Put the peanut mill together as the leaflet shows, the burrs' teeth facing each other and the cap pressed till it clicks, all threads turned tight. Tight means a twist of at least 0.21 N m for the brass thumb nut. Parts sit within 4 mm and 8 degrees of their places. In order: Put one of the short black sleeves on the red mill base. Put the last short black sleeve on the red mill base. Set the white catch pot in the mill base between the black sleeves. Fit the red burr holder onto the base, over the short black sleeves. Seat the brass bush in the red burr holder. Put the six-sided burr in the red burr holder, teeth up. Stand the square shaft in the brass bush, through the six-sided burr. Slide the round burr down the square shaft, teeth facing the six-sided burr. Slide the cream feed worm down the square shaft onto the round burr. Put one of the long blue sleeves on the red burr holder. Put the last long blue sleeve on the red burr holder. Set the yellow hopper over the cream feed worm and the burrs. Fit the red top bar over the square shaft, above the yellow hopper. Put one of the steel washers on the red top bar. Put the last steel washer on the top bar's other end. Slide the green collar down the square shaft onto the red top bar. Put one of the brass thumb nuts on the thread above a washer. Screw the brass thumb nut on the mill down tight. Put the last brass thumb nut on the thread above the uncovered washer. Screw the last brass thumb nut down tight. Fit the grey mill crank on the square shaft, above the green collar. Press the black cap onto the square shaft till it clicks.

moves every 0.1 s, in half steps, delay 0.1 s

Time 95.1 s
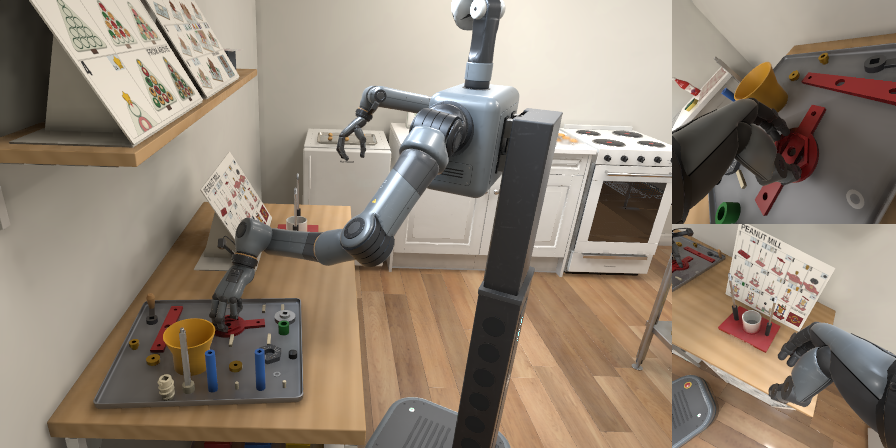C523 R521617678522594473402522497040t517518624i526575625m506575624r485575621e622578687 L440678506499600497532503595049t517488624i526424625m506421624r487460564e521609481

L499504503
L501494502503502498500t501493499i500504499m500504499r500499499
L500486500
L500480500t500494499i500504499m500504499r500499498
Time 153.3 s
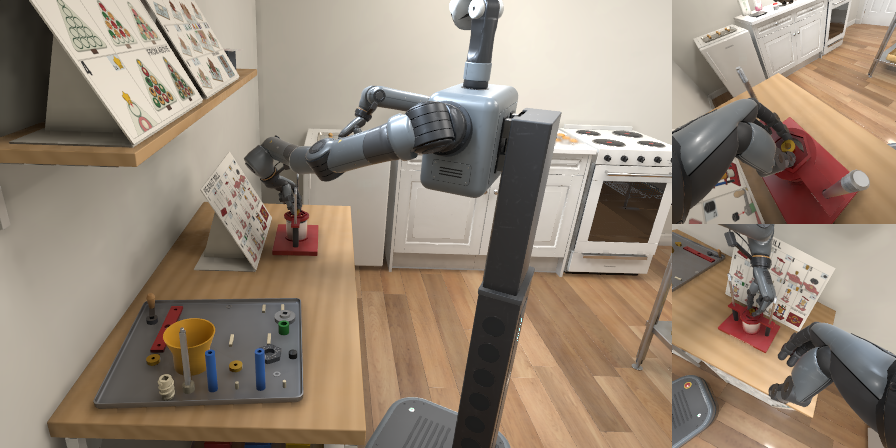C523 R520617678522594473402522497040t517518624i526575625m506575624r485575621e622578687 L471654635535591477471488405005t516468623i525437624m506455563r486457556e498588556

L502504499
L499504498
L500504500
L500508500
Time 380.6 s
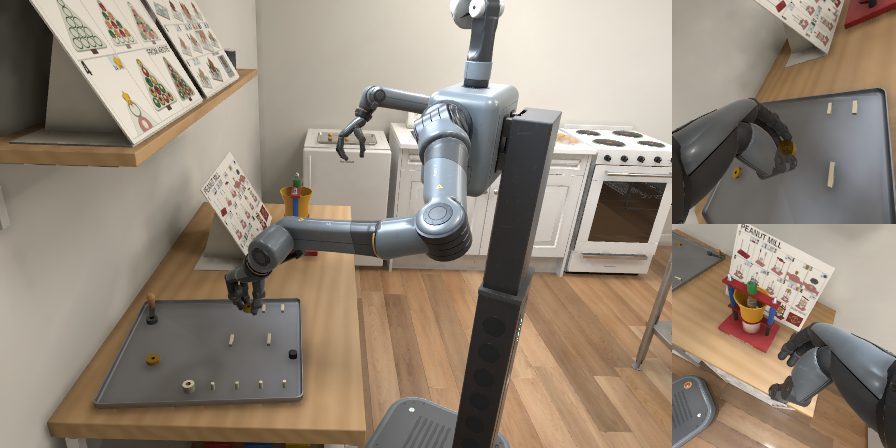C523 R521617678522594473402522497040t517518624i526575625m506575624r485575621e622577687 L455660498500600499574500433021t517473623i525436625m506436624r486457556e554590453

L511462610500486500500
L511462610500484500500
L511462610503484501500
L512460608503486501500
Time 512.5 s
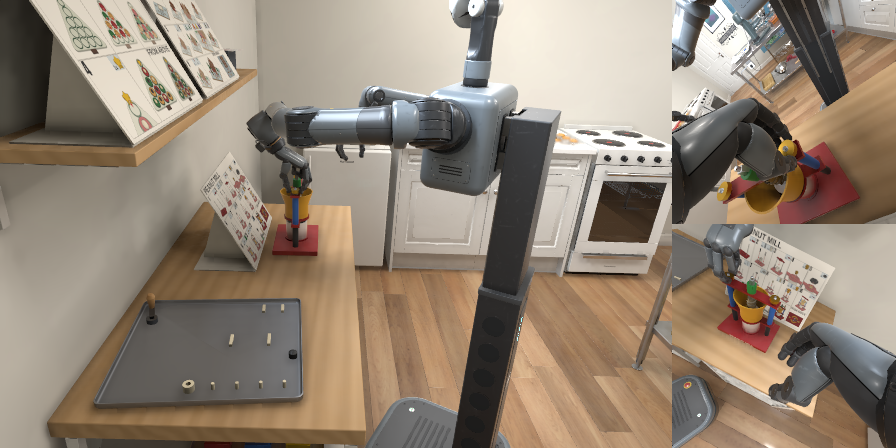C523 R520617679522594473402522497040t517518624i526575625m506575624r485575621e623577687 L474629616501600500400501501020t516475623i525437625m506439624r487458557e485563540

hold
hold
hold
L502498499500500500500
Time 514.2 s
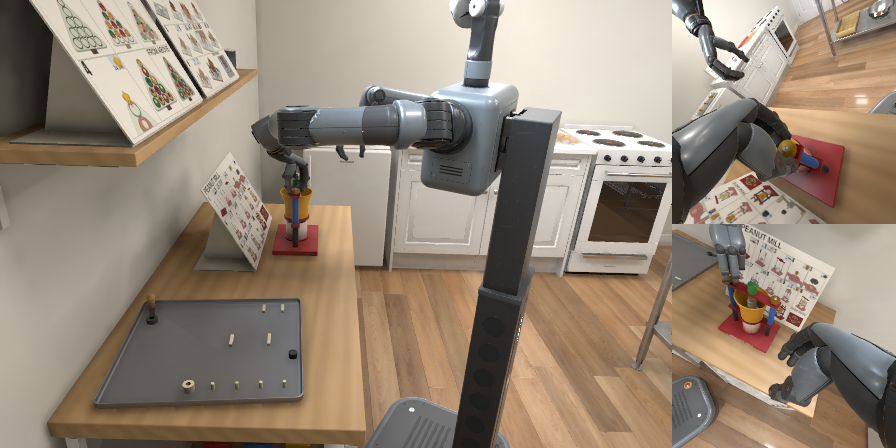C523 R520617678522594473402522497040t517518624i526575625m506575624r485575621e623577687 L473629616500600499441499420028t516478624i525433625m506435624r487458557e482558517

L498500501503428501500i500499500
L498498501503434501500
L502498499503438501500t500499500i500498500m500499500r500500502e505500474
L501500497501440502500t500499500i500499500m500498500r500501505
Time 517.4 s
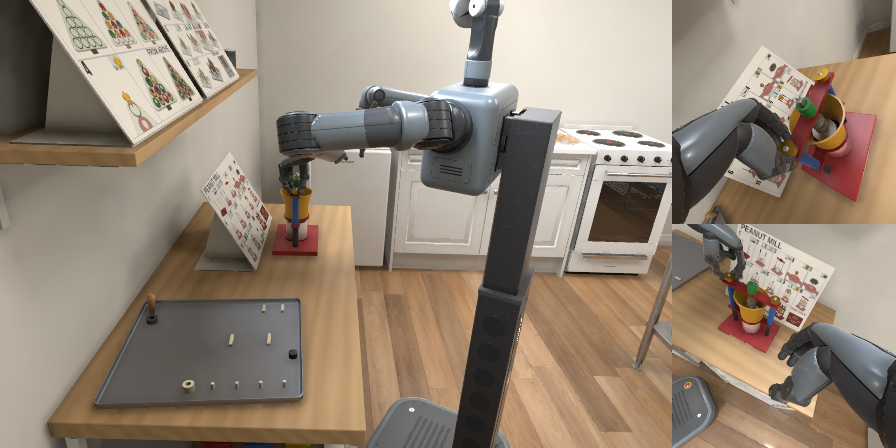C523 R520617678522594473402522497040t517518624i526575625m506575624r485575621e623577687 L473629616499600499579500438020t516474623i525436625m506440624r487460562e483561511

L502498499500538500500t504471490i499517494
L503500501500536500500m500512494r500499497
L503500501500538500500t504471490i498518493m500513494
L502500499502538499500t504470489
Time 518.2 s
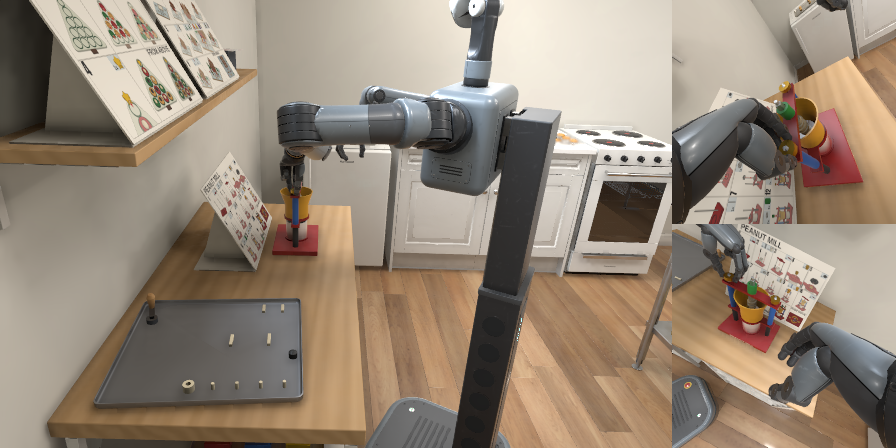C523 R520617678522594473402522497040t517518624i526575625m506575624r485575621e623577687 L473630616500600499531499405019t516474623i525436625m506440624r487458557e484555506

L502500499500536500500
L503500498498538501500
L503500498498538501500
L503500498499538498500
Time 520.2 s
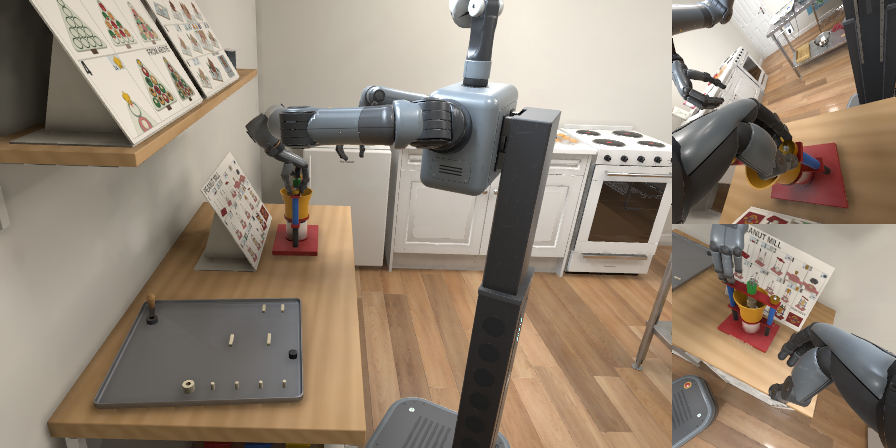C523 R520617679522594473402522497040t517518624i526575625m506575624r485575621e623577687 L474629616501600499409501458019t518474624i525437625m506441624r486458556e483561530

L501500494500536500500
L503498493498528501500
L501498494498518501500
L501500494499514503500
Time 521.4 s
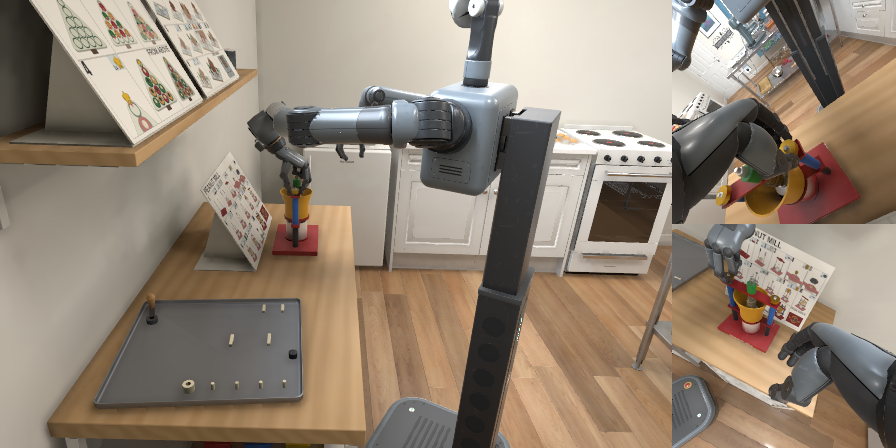C523 R520617679522594473402522497040t517518624i526575625m506575624r485575621e623577687 L474629616502600499400502497019t520474624i525437625m506441624r486458556e485564542

hold
hold
L504498495499492503500t499478494i499513496m500507497
L503498493499480503500t500495499i500503499m500502499
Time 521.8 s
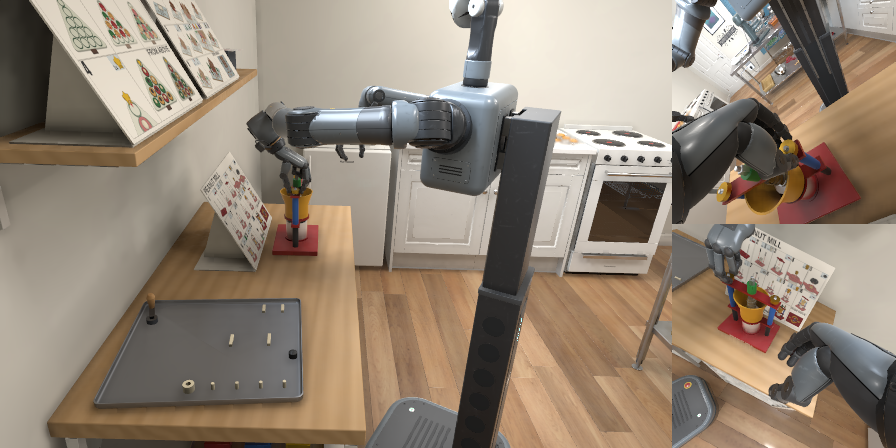C523 R520617679522594473402522497040t517518624i526575625m506575624r485575621e623577687 L474629616502600500400502496019t519474624i525437625m506441624r486458556e485564542

L503498493499460503500t500501500i500499500m500499500
L501498494499442503500i500498500m500498500e488492439
L500498496498426501500t501500500i500497500m500498500
L500498496500416500500t502500500i500497500m500498500e493478415
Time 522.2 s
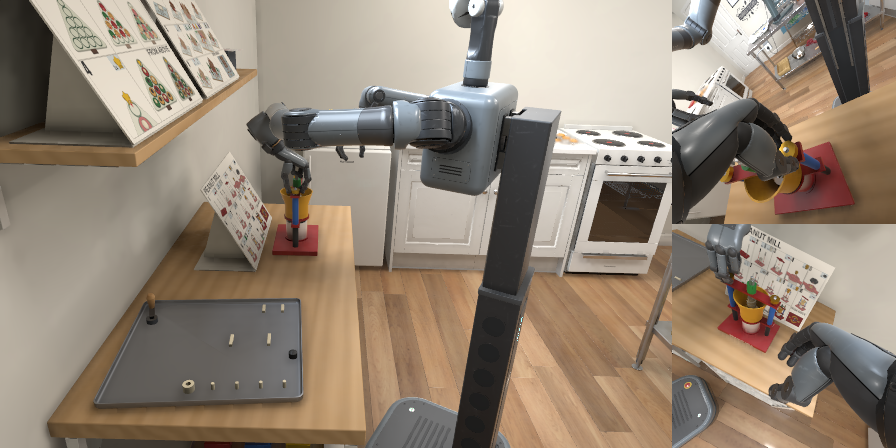C523 R520617679522594473402522497040t517518624i526575625m506575624r485575621e623577687 L474629616500600499405500469024t518478624i525436625m506439625r486458556e483563533

L499498498501420502500t501502499i501494500m500493499r500501503
L497498499501436502500t500501499i500496500m500491499r500502506
L498498501503464501500t498499500m500492499r500502508
L498500501t498497500m500497500
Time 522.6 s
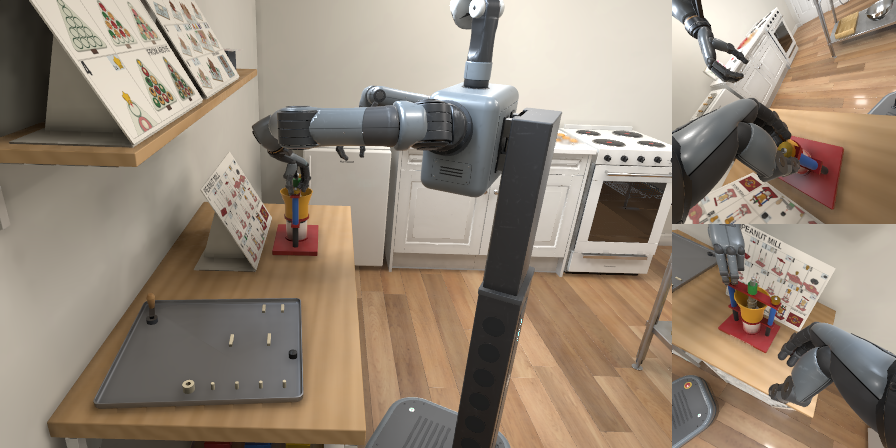C523 R521617678522594473402522497040t517518624i526575625m506575624r485575621e622577687 L474629615500600499436499423031t519479623i526431625m506433624r487459559e482559518

L498500501500498500500m500501500r500500505
L498500501i500501500
L498500501500498500500t500497500i500504500
L498500501t500495500i499507500m500504501r500500501
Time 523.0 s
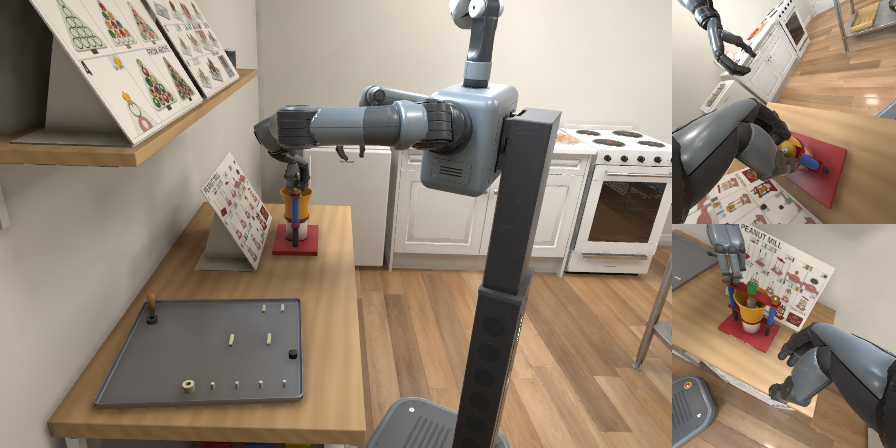C523 R520617678522594473402522497040t517518624i526575625m506575624r485575621e622577687 L474629616500600499440500420030t517477624i526430625m506430624r487460566e483558516

L497500502500498500500t499500500
L497500502500498500500t500501500i499507499m500504500
Li500502500m500506500
L498500501500504500500m500506500
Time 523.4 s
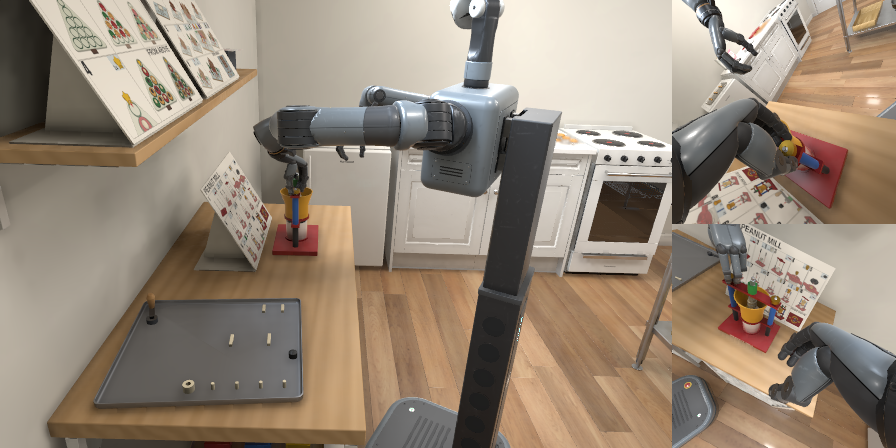C523 R521617678522594473402522497040t517518624i526575625m506575624r485575621e623577687 L474629616500600499442500419025t517476624i525436625m506434625r487460567e483558517

L497500499500508500500m500505500
L497500499500512500500t500492499i500506499m500502499
L497500499500516500500t501480495i499512496m500507496r500500498
L499500498500522500500t502469490i499517494m500512494r500500497
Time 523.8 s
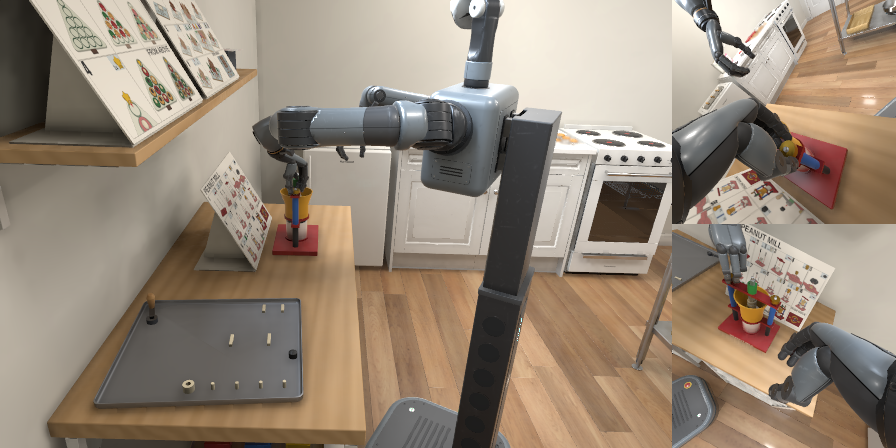C523 R521617678522594473402522497040t517518624i526575625m506575624r485575621e623577687 L474629616500600500437500422023t517477624i525436626m506437625r487460567e482559518

L500500500500526500500t503468488i498519493m500514493
L500500500500526500500t502468488i498520493m500515493r500500497
L500500500500526500500r500500497e500500526
L500500500500528500500i498520492
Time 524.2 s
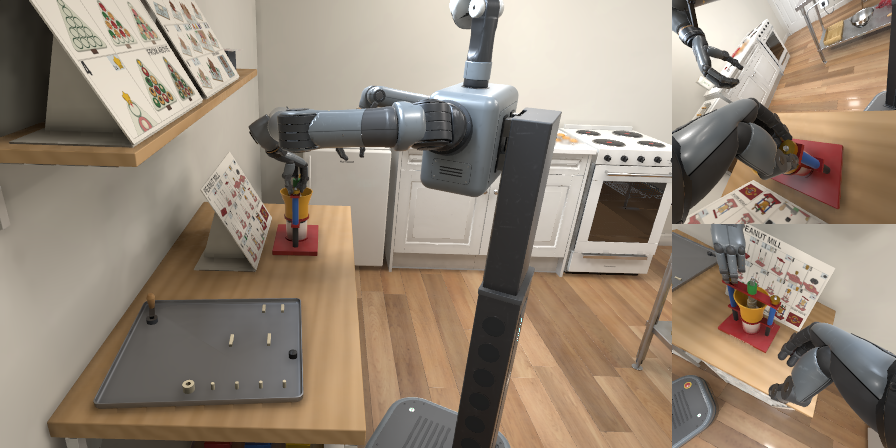C523 R520617678522594473402522497040t517518624i526575625m506575624r485575621e623577687 L473629616500600500424500435019t519474623i525437625m506438624r487460564e482561522

L500500500500528500500r500500497
L500500500500528500500
L500500500500528500500
L500500500500528500500t497469488r500499497
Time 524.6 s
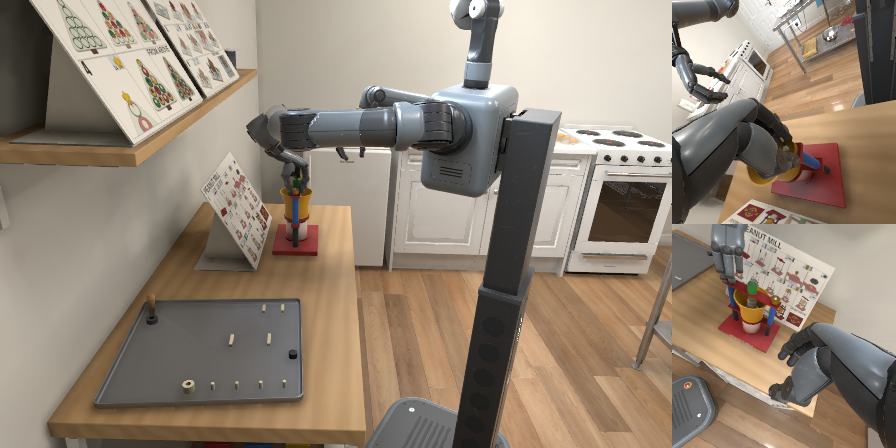C523 R521617678522594473402522497040t517518624i526575625m506575624r485575621e622577687 L473629616501600500413501451019t521473623i525437625m506439624r487460560e483562528

L500498500500528500500
L500498500498528501500
L500500500498526501500
L500500500500516500500t496469488r500499499
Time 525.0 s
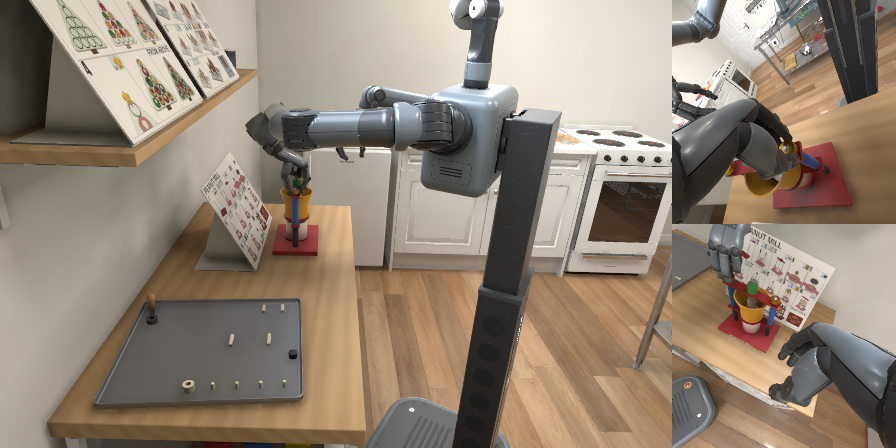C523 R521617678522594473402522497040t517518624i526575625m506575624r485575621e622577687 L474629616501600500405501470019t521473623i525438625m506439624r487459557e483563534

hold
hold
L498500501500510500500
L498498501500518500500t495469488
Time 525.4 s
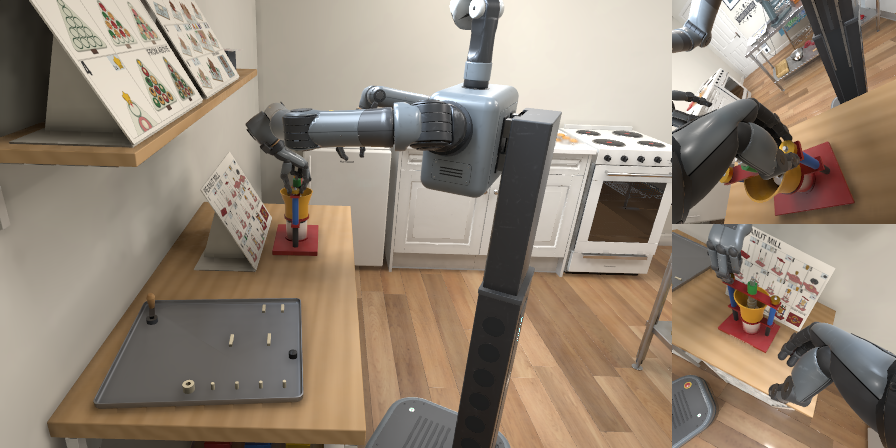C523 R521617678522594473402522497040t517518624i526575625m506575624r485575621e622577687 L474629616501600500403501476019t521473623i525438625m506439624r486458556e484564536

L498500501500520500500
L498500501500520500500
L498498501500520500500t494469488
L498500501500518500500
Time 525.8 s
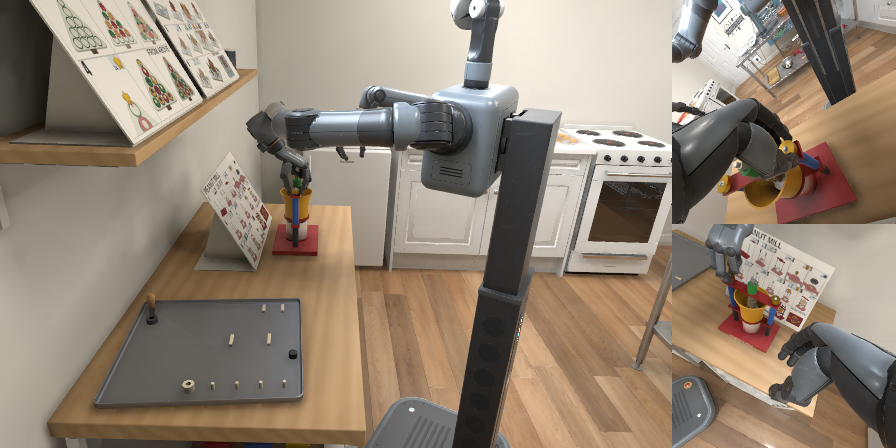C523 R521617678522594473402522497040t517518624i526575625m506575624r485575621e622577687 L474629616501600500401501489019t521473623i525438625m506439624r486458556e485564539

L498500501501512502500
hold
hold
Lt494476492i499515495m500511495
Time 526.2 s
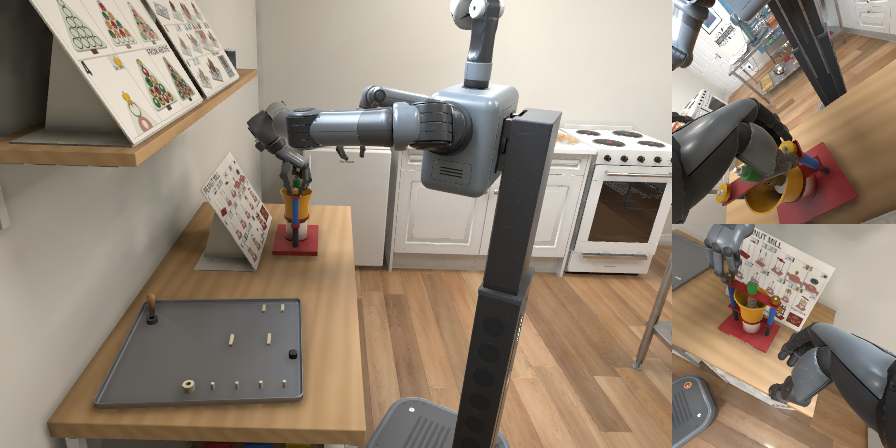C523 R521617678522594473402522497040t517518624i526575625m506575624r485575621e622577687 L474629615501600500400501497019t520473623i525438625m506439624r486458556e485565541

Lt498492498i500505499m500504499
Lt500501500i500499500m500499500
Lt500501500i500499500m500499500
Lt499502500i500499500m500498500
Lt499502500i500499500m500498500
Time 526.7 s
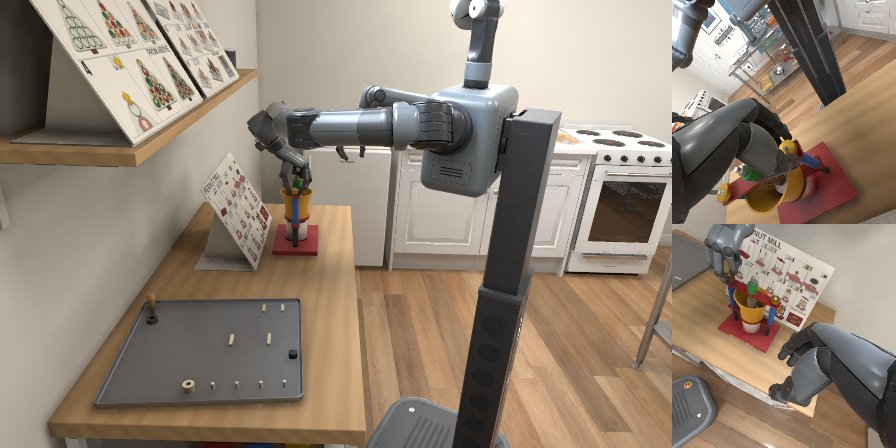C523 R521617678522594473402522497040t517518624i526575625m506575624r485575621e623577687 L473629616500600500400500497024t521476624i525435626m506436625r486458556e485565541

L500500500t498505499i501494499m500494499r500501502
Lt497507500i501490499m500491500r500501505
Lt497504500i501492499m500493500r500500506
Lt498500500i500497499r500501506
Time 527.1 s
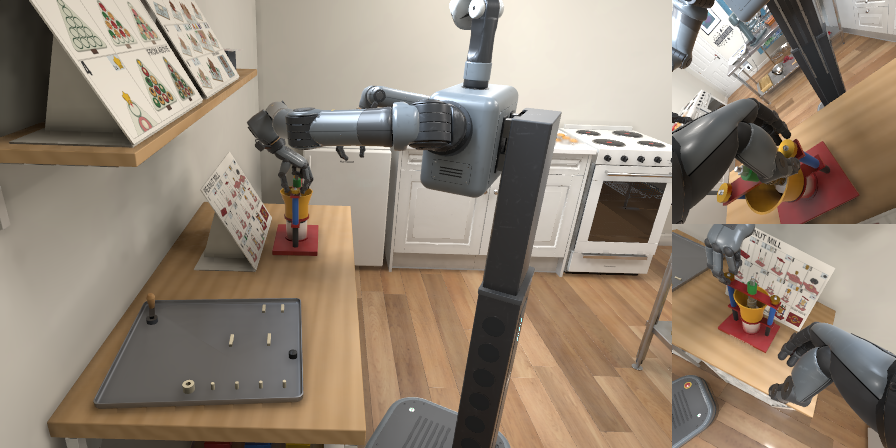C523 R521617678522594473402522497040t517518624i526575625m506575624r485575621e623577687 L473629616500600500400500498036t519481623i526428625m506429624r487459559e485564541

L502498499i500501500r500501505
L502490499r500501504
L500482500
L500472500
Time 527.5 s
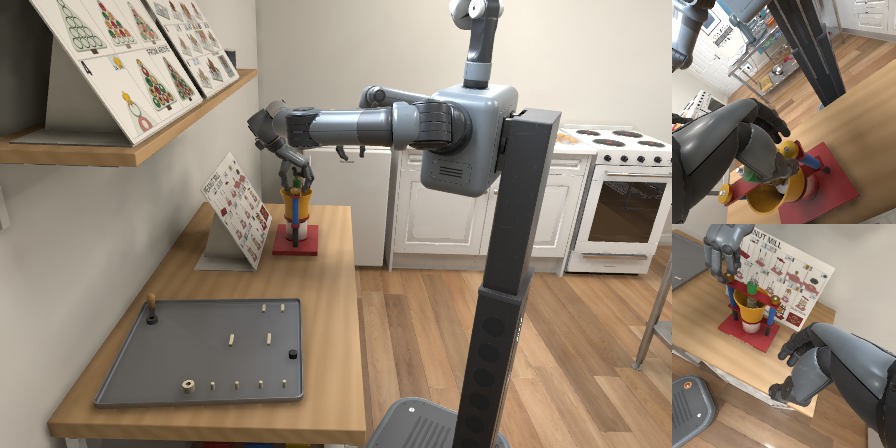C523 R521617678522594473402522497040t517518624i526575625m506575624r485575621e623577687 L473628616500600500400500498036t517480623i526427625m506427625r487460566e485564541

L500470500t499499500r500500501
L499480498
hold
hold
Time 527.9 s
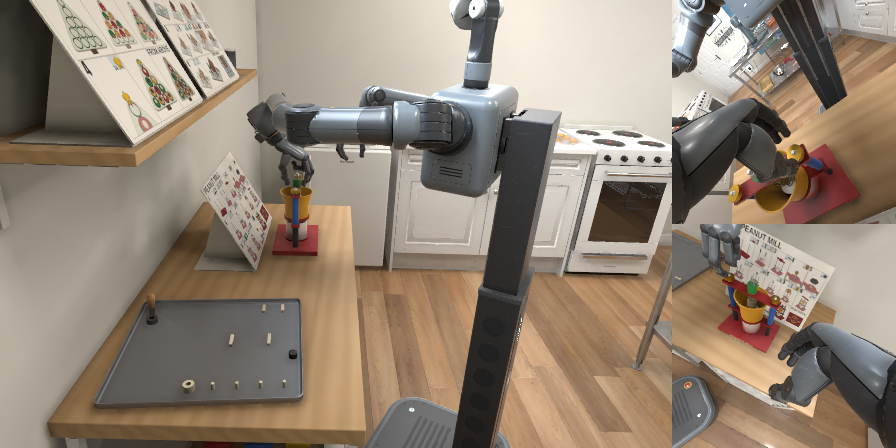C523 R521617678522594473402522497040t517518624i526575625m506575624r485575621e623577687 L473623616500600500400500498035t517479623i526427625m506427625r487460567e485562540

hold
R500498500 L501498502
Re498506501 Le499498503
Re499512503 Le498504501
Re498518504 Le499514498
Re497520502 Le499518498
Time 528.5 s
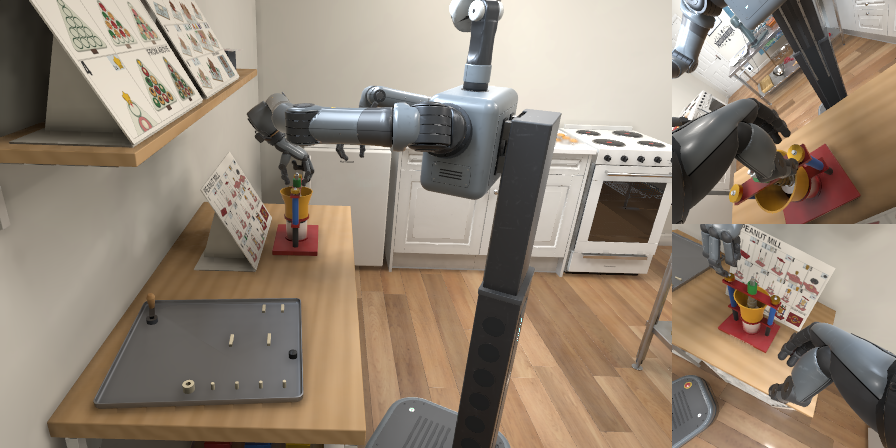C523 R521617678522594473402522497040t517518624i526575625m506575624r485575621e622579687 L473623616500600500400500498035t517479623i526427625m506427625r487459567e485562541

Re497520502 Le499516498
Re497518502 Le500514500
R500500500e497514502 L501502497e500512500
R500500500 Le499504498
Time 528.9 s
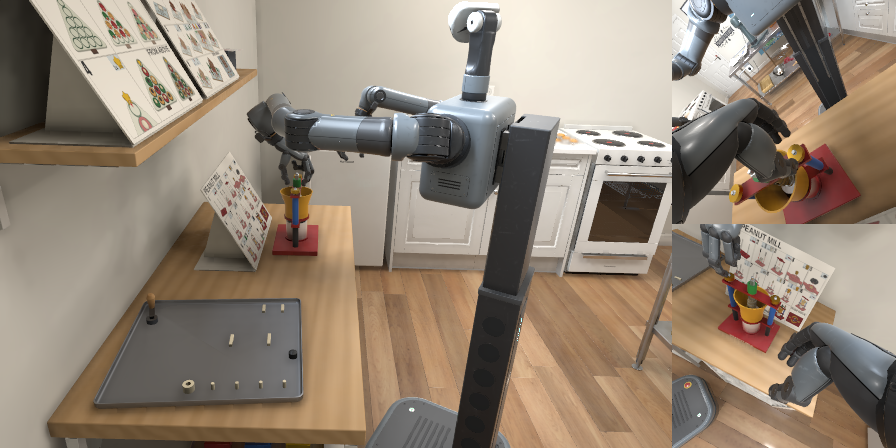C523 R521617678522594473402522497040t517518624i526575625m506575624r485575621e622583688 L473623616500600500400500498035t517479623i526427625m506427625r487459567e484566540

L500500500
hold
hold
hold
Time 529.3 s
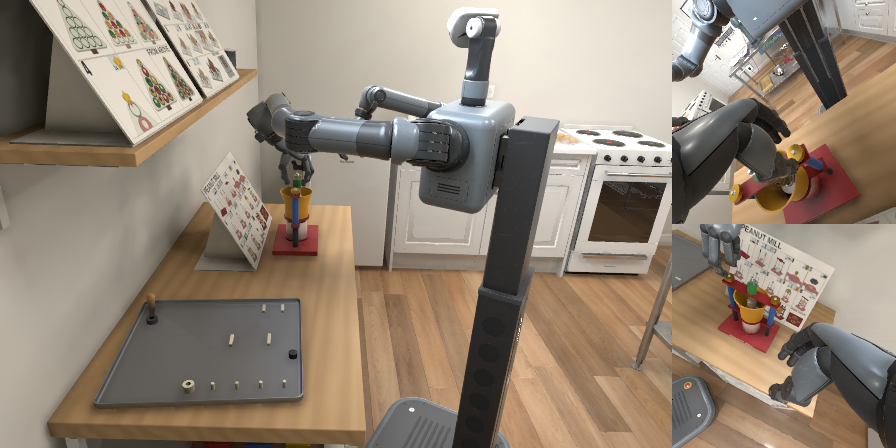C523 R520617678522594473402522497040t517518624i526575625m506575624r485575621e621585688 L473623616500600500400500498035t517479623i526427625m506427625r487459567e484566540

L498486489500492500500t500501500
L496474479500482500500
L493480458500466500500
L486496438500450500500
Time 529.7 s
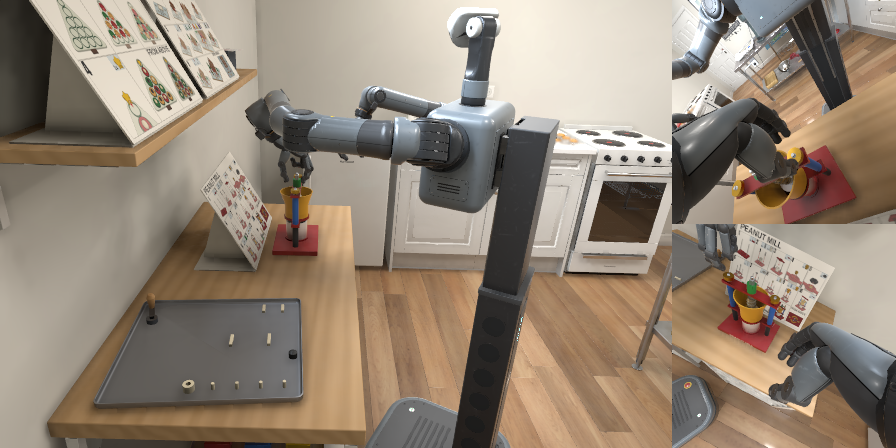C523 R521617679522594473402522497040t517518624i526575625m506575624r485575621e622585688 L472619611500600500401500483036t516480623i526427625m506427625r487459567e483565531

L471508431500442500500
L457518430499442498500
L442528432501444497500e513496414
L431536434502444499500e515498425
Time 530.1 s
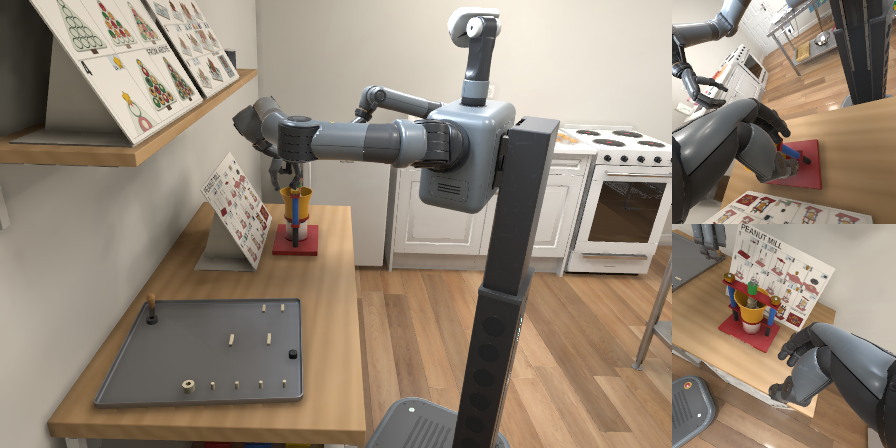C523 R520617678522594473402522497040t517518624i526575625m506575624r485575621e621585688 L465622598500600499415500447036t516480623i526427625m506427625r487459567e483564514

L429538434500442500500e516500434
L429538434500442500500e519504439
L428536432501442502500e517500447
L427538430499442503500e518498453
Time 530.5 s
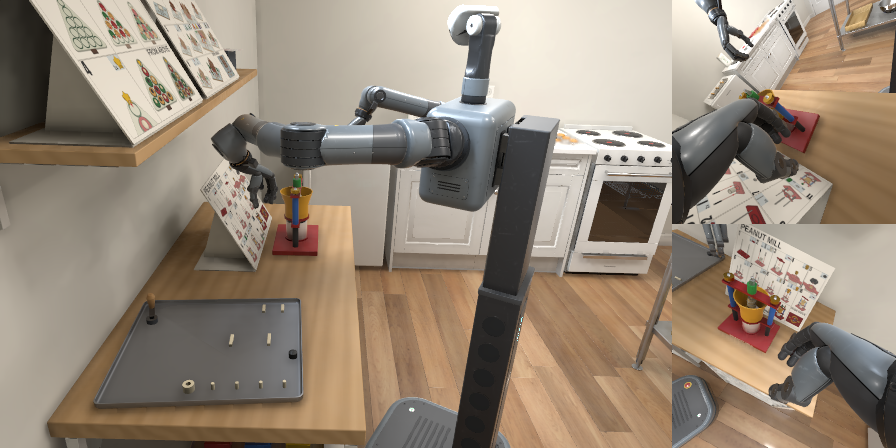C523 R521617678522594473402522497040t517518624i526575625m506575624r485575621e622584688 L449630583501600500446500416036t516480623i526427625m506427625r487459567e486564499

L428536432498444501500e518502461
L427536435500444500500e516500469
L429538434501442502500
L429536434499442503500
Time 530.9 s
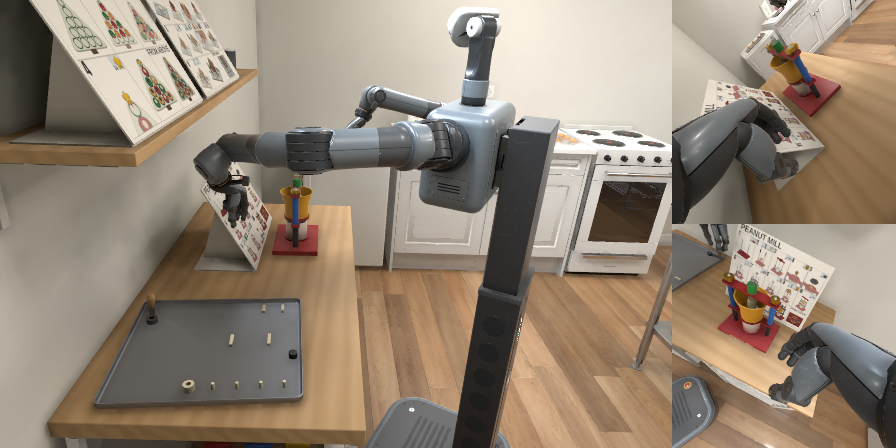C523 R521617678522594473402522497040t517518624i526575625m506575624r485575621e622584688 L433639568501600500488500401036t516480623i526427625m506427625r487459567e490564490

L429536434501442502500
L428538432501442502500
L426538433498444501500
L427538435498444501500e497506507
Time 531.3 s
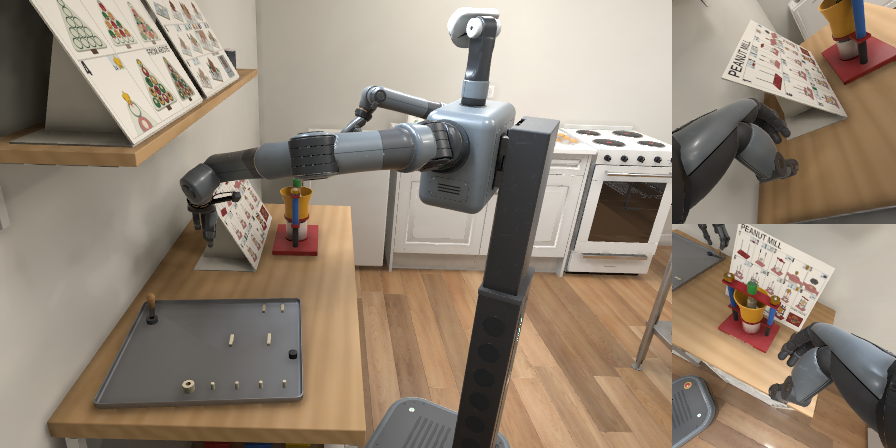C523 R521617678522594473402522497040t517518624i526575625m506575624r485575621e621585688 L417647553501600500532500405036t516480623i526427625m506427625r487459567e492566486

L428538436499442503500e492504510
L430538435499442503500e490508518
L429538434501442502500
L428536436499444503500
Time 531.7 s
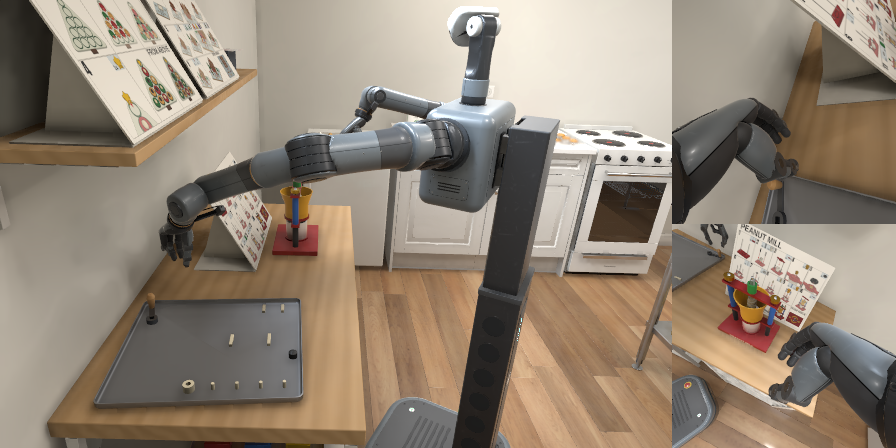C523 R521617678522594473402522497040t517518624i526575625m506575624r485575621e622584688 L401655538501600500570499428036t516480623i526427625m506427625r487459567e491568489

L433536440498448501500
L441532450498454501500
L457532465498466501500
L474530481499480503500
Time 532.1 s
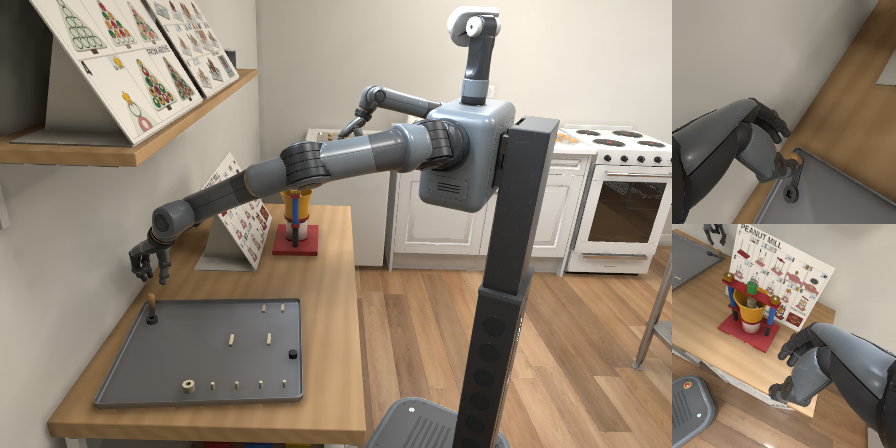C523 R520617678522594473402522497040t517518624i526575625m506575624r485575621e622584688 L387663526501600500591499458036t516480623i526427625m506427625r487459567e487574497

L489520493
L497506499498498501500
hold
hold
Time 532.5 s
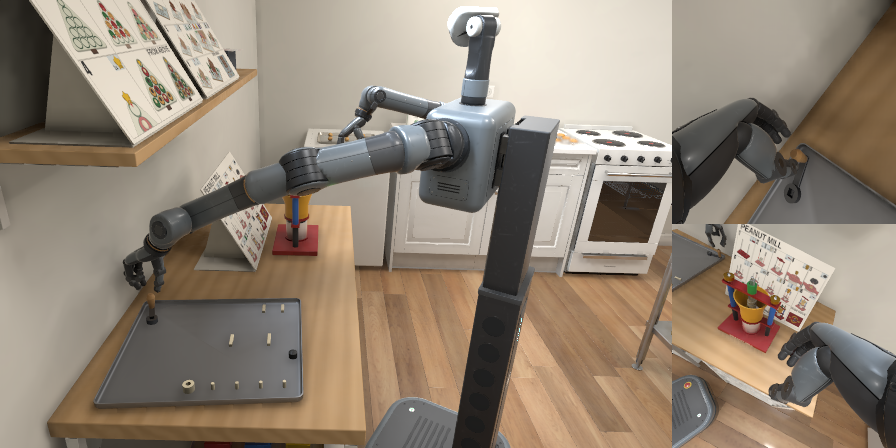C523 R521617678522594473402522497040t517518624i526575625m506575624r485575621e622584688 L385666524500600500593500464036t516480623i526427625m506427625r487459567e486579501

hold
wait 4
L501508502
L500518500
L502526499
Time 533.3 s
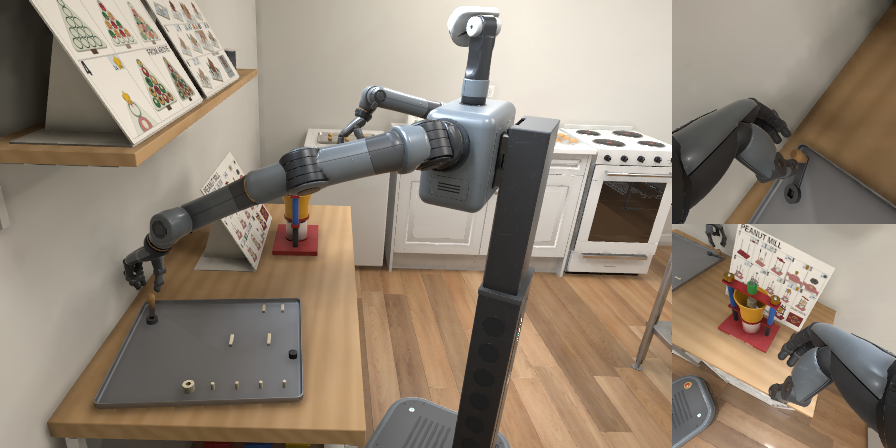C523 R521617678522594473402522497040t517518624i526575625m506575624r485575621e622584688 L385667524500600499593500464036t516480623i526427625m506427625r487459567e486581502

L502530499
L502528499
L500524500
L500518500
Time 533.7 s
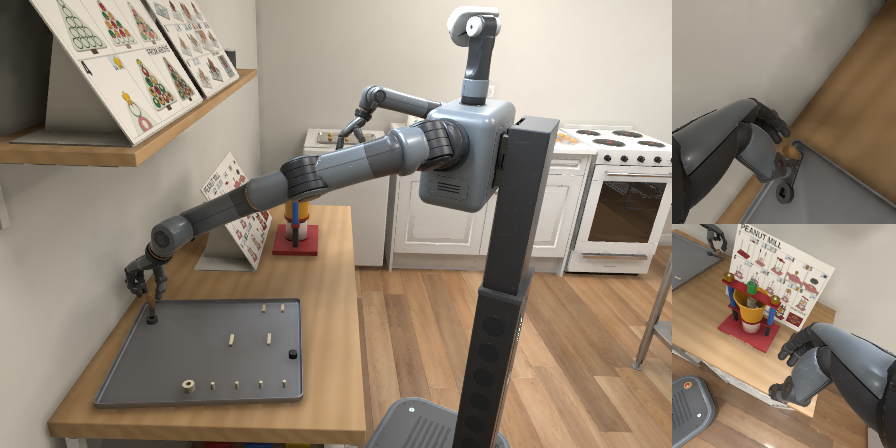C523 R520617678522594473402522497040t517518624i526575625m506575624r485575621e622584688 L385673524500600500593500464036t516480623i526427625m506427625r487459567e487585505

L502512499
L502506499
hold
hold
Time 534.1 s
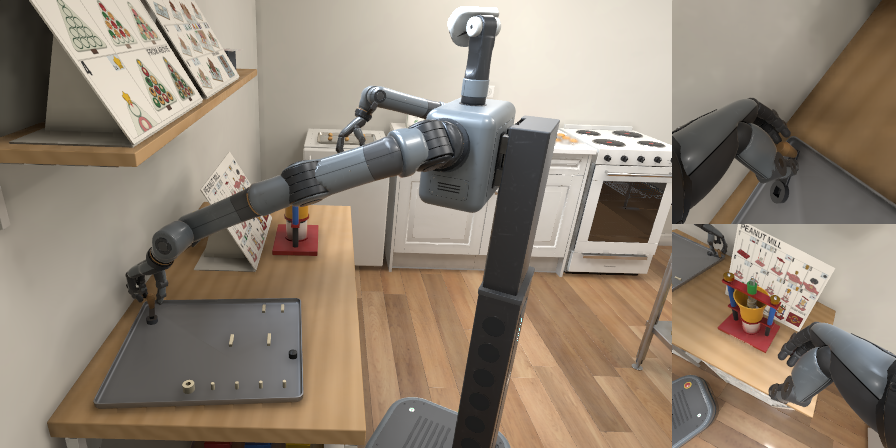C523 R520617678522594473402522497040t517518624i526575625m506575624r485575621e622584688 L385676524500600500593500464036t516480623i526427625m506427625r487459567e487588507

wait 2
Lt500496500i500505500m500505500
hold
Lt500496500i500505500m500505500
Lt500497500i499505500m500505500
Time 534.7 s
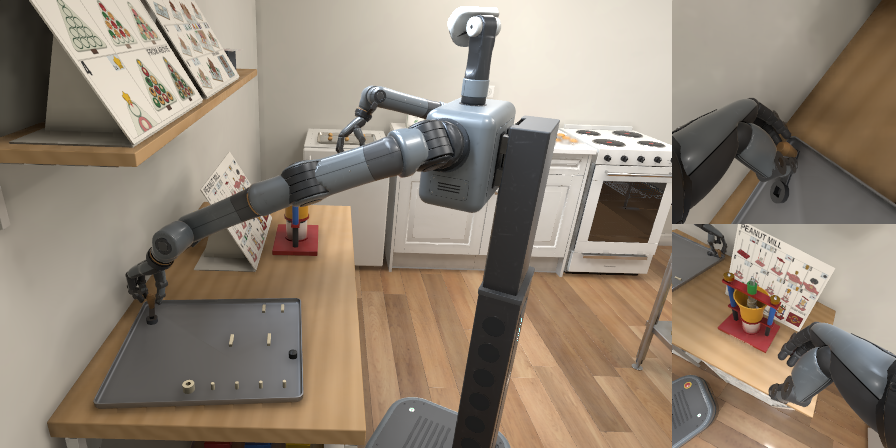C523 R521617678522594473402522497040t517518624i526575625m506575624r485575621e622584688 L385676524500600499593500464028t517477623i525432625m506432625r487459567e487588507

Lt500497500i500505500m500505500
Lt500497500i499505500m500505500
Lt500497500i499506500m500505500
Lt500497500i499505500m500505500
